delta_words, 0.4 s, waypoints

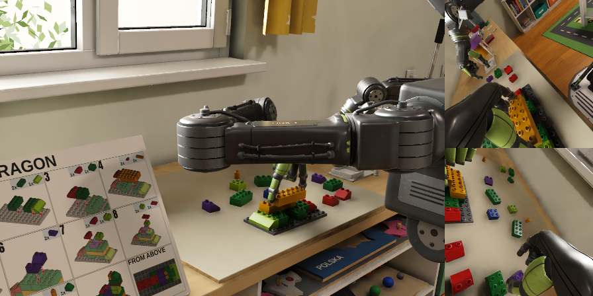R 303 471 1519, 0 100 0, -100 0 9, 29, tips 15 17 124, 15 77 125, 6 44 75, -10 40 66, -21 39 60. L 177 474 1265, 0 100 0, -73 0 -68, 65, tips 15 8 124, 15 -99 125, 7 -45 63, -10 -42 56, -22 -42 51. Base. Camera 558, 2 28 96, 100 -6 0

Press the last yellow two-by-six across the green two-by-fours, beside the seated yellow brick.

R right 0 tipaway 0 open 1t500500500i500500500m500500500r499500500l500500500 L right 5 down 3 away 1 tipaway 1 tipright 1 close 15t500486502i500513503m500500500r500501500l500500500 B500500500
